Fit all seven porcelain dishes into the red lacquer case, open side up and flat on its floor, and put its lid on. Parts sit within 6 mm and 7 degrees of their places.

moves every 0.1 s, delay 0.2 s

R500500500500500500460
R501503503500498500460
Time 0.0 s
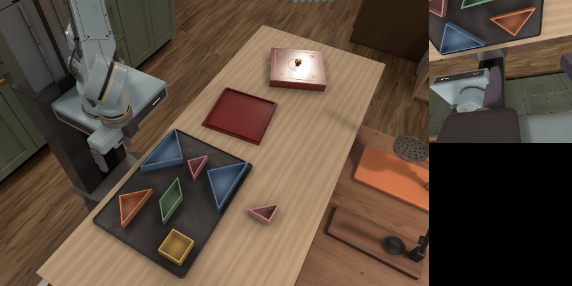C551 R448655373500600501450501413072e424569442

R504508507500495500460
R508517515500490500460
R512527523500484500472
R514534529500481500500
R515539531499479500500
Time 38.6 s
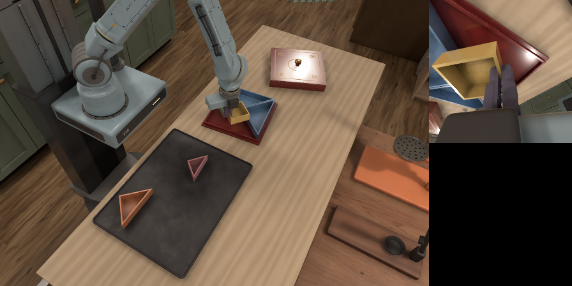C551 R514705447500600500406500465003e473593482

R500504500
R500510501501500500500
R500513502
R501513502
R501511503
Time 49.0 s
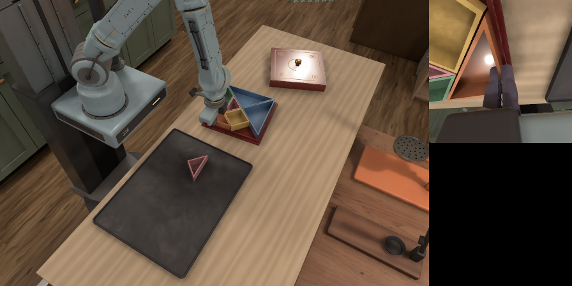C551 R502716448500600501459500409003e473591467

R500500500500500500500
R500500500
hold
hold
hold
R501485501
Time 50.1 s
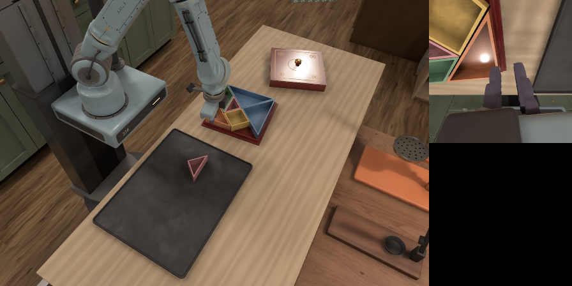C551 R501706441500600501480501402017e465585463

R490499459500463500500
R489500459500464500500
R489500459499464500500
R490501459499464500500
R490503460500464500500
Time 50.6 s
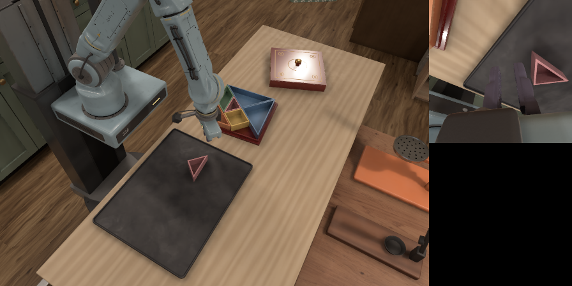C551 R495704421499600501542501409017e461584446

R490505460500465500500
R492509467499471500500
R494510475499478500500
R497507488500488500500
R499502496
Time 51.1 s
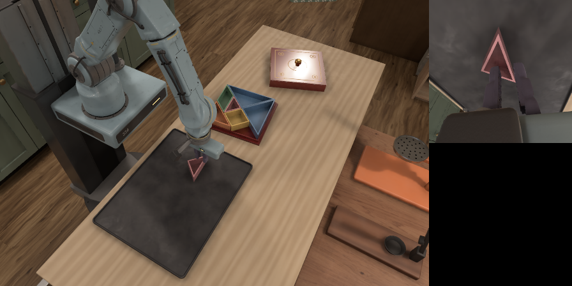C551 R490707401499600500587501450017e456587427

R500500500
hold
R500501500
R500506501
R500511502501500500500
R501514501
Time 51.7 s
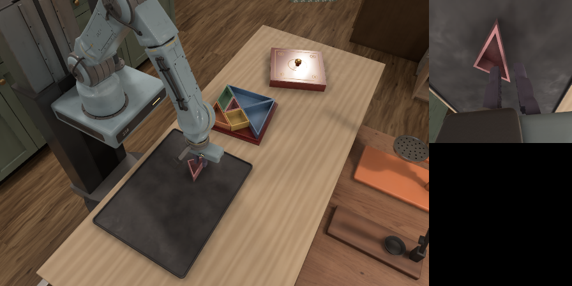C551 R489709399499600500590500456017e456589423

R501513499
R501511499
R502508499500500500483
hold
R501502500
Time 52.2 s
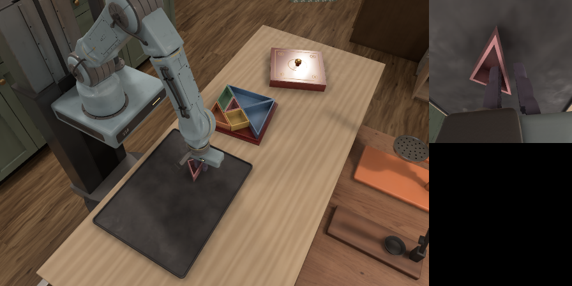C551 R490715399499600501590501456017e459592420

hold
hold
hold
R500494500
R501485501500501500500e495490510
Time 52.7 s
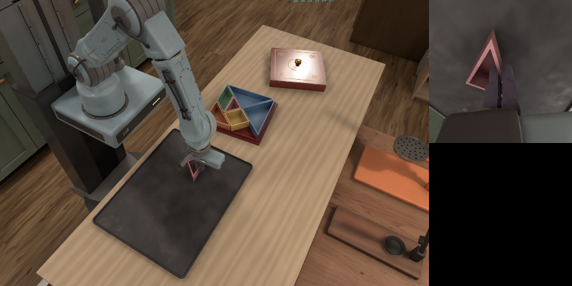C551 R490716399499600501590501456003e459593420

R506474506500507500500
R513468512500514500500
R520476519500524500500
R527488526500532500500
R532495530500537501500
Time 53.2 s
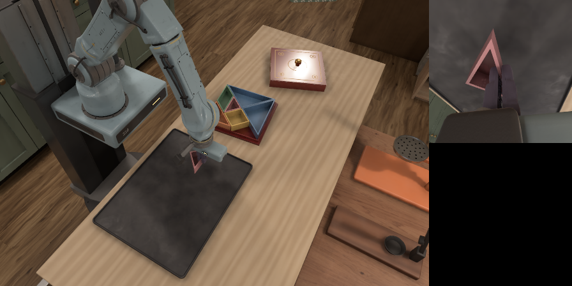C551 R494705402500600501582501443002e458586430

R531499530500536501500
R531500529499536500500
R532500530499537500500
R530500530500536500500
R530501529500535499500
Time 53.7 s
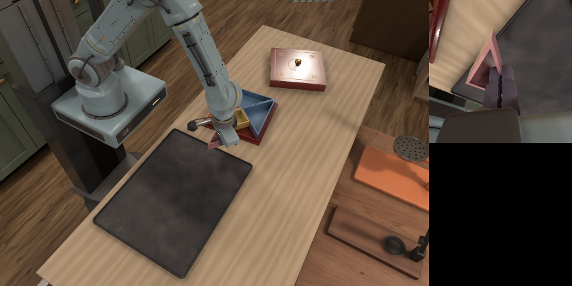C551 R509703416499600500533501406002e467589445

R529503527500533500500
R525504524500530500500
R518505517500522500500
R511504511500513500500
R505502504500506499500
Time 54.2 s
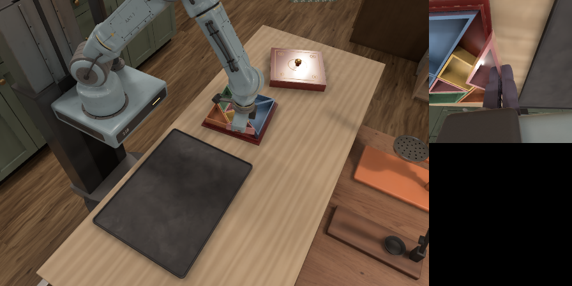C551 R526704432499600500466500406002e478596463

R501501501
R500500500500500500500
hold
hold
R500505501e503504503
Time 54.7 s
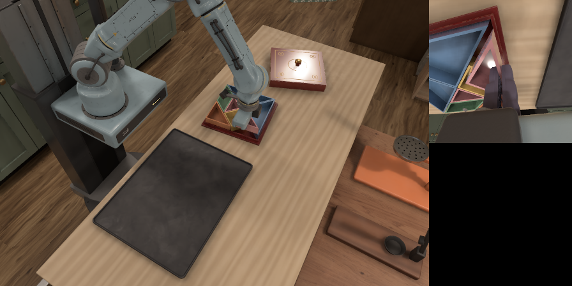C551 R528705434500600500459500409002e479597464

R500510502
R500513503
R500512502
R501512502
R502511503
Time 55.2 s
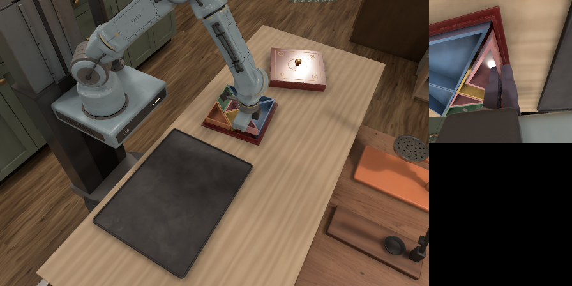C551 R528709435499600500459500409002e481599465

R501509502
R500507500
R499506499
R500504500
R500502500
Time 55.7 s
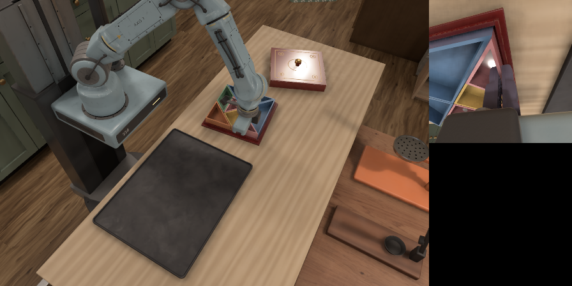C551 R529715436499600500459500409002e484603464

hold
hold
R500501500500500500511
hold
hold
hold
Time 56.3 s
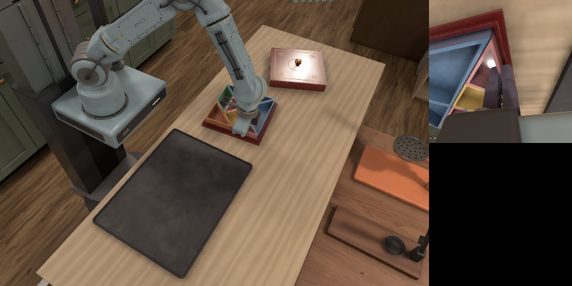C551 R529716436499600500459500409010e484603464

hold
hold
R501491501
R502481504500500500525
R505468509
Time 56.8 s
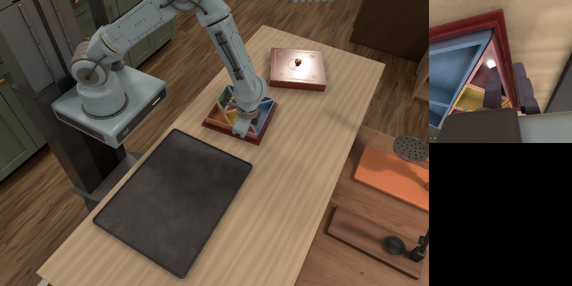C551 R529714436499600500459500409017e483602464

R511461515500501500500
R520468528
R528482539500502500500
R533494545
R533499546500502500500e512519528
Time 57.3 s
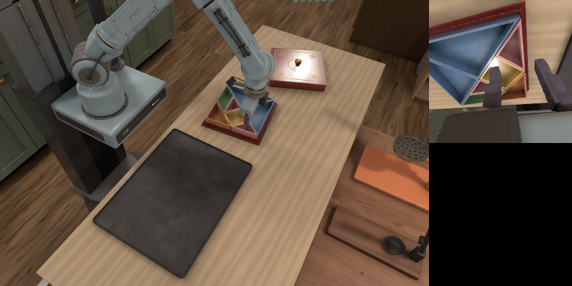C551 R537698448500600500457500410042e479597473

R533501547500502500500e513522528
R533501546500502500500e513524524
R533500545500502500500e513525521
R533501546501502500500e514528520
R532504545501502500500
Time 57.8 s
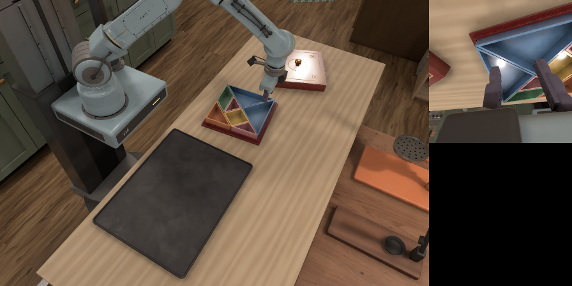C551 R554698469499600500454499411042e484606485

R529506539500502499500
R522507530500502499500
R512507518
R506504507
hold
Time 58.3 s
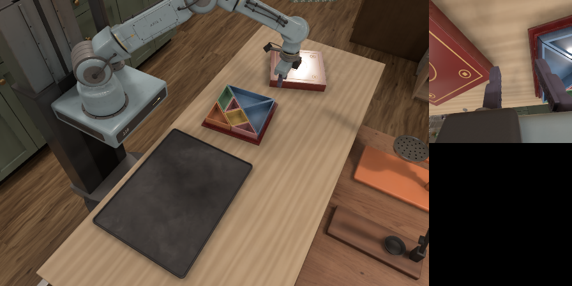C551 R569701490499600500450499413042e492624494

hold
hold
hold
B500503500
B500514500
B500528500
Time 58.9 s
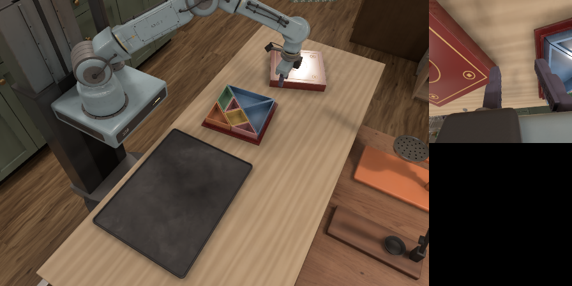C551 R570701491500600500450500413042e492625494

B501542500
B501550500
B501556500
B501556500
B500551500
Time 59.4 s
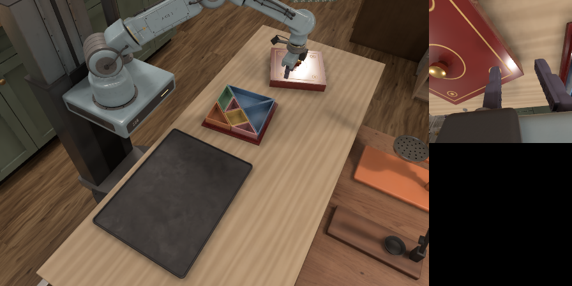C551 R578701505500600500450500413042e501625508

B501544500
R500500500 B501533501
B500519500
hold
hold
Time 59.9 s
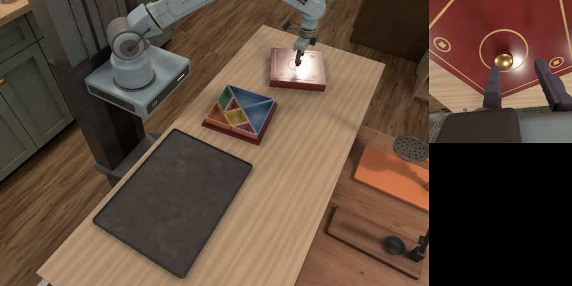C551 R592701529499600500450499413042e515625532

hold
hold
hold
hold
R499507502
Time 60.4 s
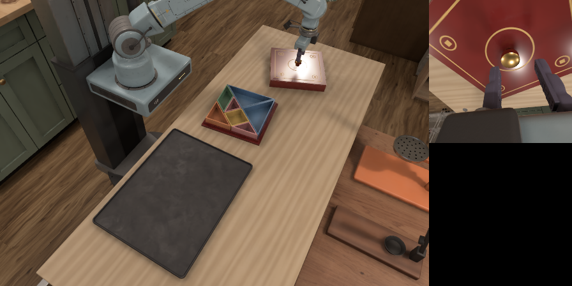C551 R592701529500600500450500413042e515625532

R499514504
R499518503
R499516500
R499513499
R499510498500500500460
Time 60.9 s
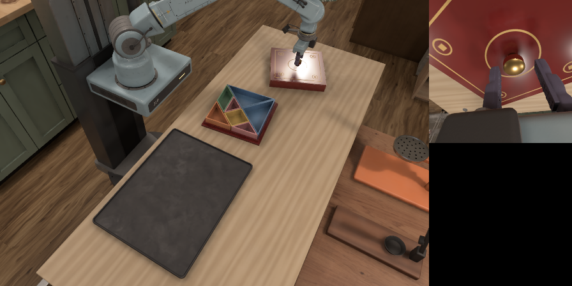C551 R592707530499600500450500413042e516627533

R499506498500500500460
R500502499500500500460
hold
hold
hold
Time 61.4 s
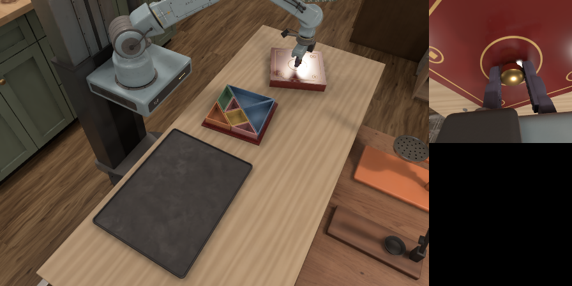C551 R591711529499600500450500413027e516629533

R499488500
R497476497500501500500
R487467486500502500500
R476466474500503500500
R468475464500505500500
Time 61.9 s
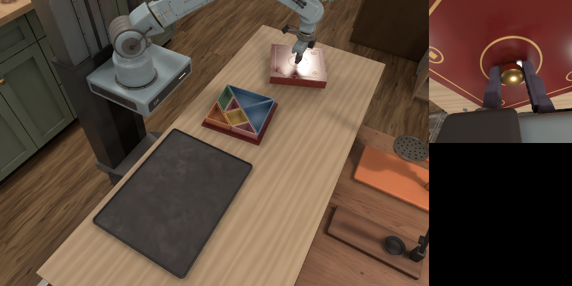C551 R590704528500600500450500414027e515626532

R464488460500505500500
R462497458499505501500
R461498458499506501500e484474488
R462498459500506500500e485477487
R462499458500505500500
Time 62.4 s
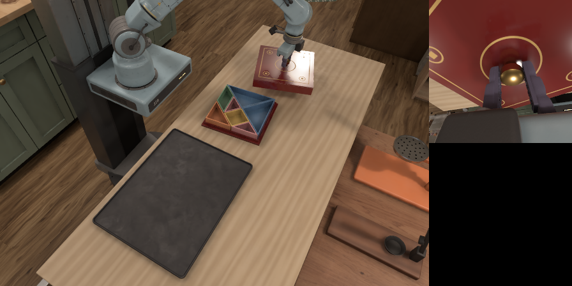C551 R571696508500600500442500418027e505605526

R461499457499505501500
R461499458499506501500
R462499459499506500500
R461499458500505500500
R461500457500505501500
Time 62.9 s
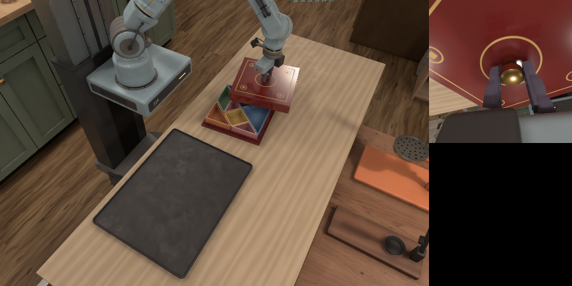C551 R548696484500600500433500426027e495591514

R464501461499505501500
R472503470499504500500
R479505478500503500500
R490503489
hold
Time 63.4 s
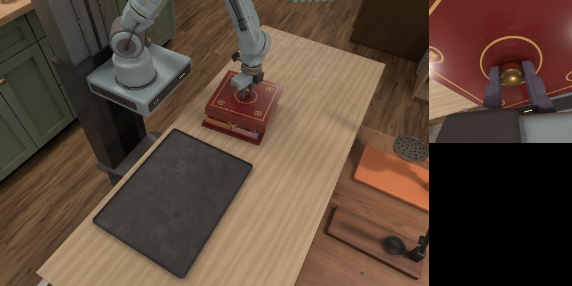C551 R531698466500600500428500431027e490586502

hold
R500499500
hold
hold
R500504501
R500510501500501500500
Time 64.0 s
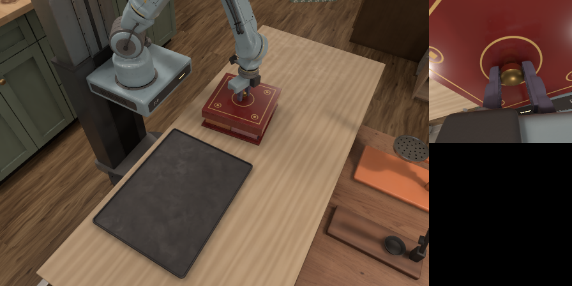C551 R530698465500600500428500431027e490586502

R500513500e509508500
R500512500e509508500
R500510500
R499509500
R500508500
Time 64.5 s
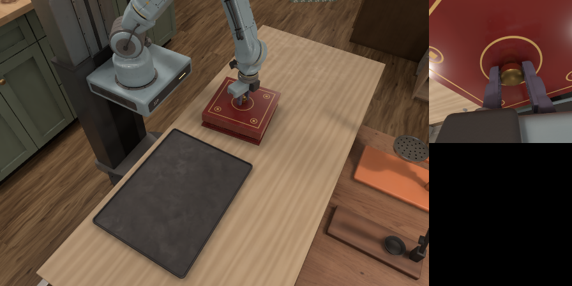C551 R530704465500600500427500432027e494589501

R500507500
R500505500
R500504500
hold
hold
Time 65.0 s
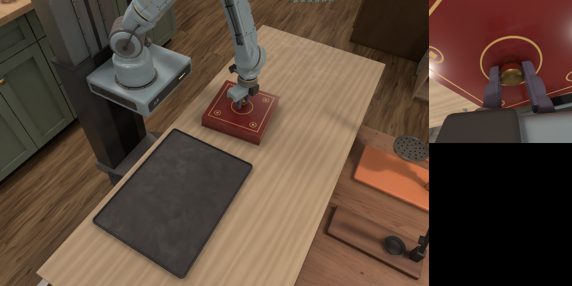C551 R530709465500600500427500432027e497592500

R500501500500500500521
hold
hold
hold
R500499500
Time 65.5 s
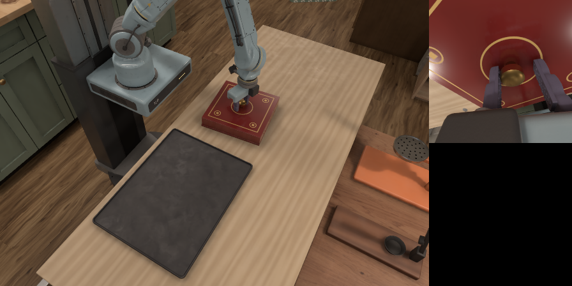C551 R530709465500600500427500432048e497592499

R501493501
R502485502
R502472502
R501462501
R500460501
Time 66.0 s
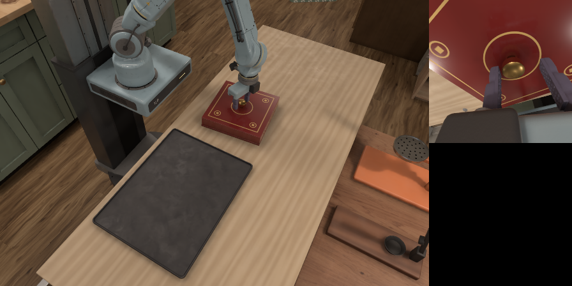C551 R530704466500600500427500432048e495590501

R500462500
R500471500
R500481500
R500491500
hold
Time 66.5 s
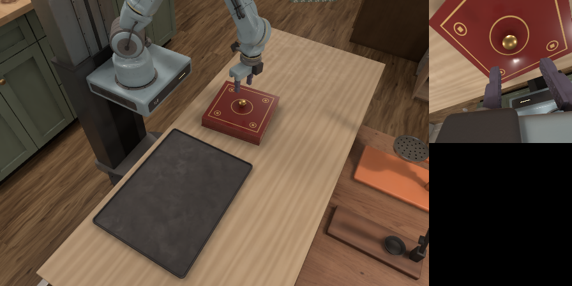C551 R531685466500600500427500432048e482581505

R501500500
hold
hold
hold
hold
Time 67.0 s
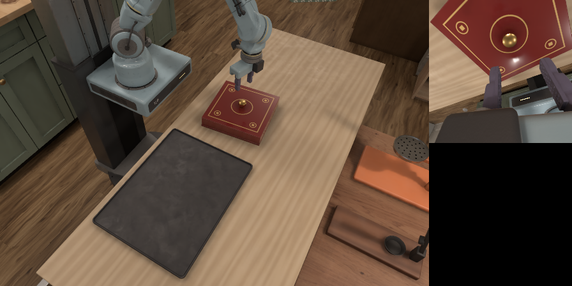C551 R531684466500600500427500432048e482580505

hold
hold
hold
hold
hold
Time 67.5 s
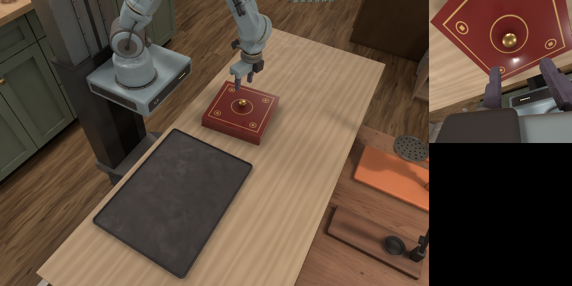C551 R531684466500600500427500432048e482580505

done
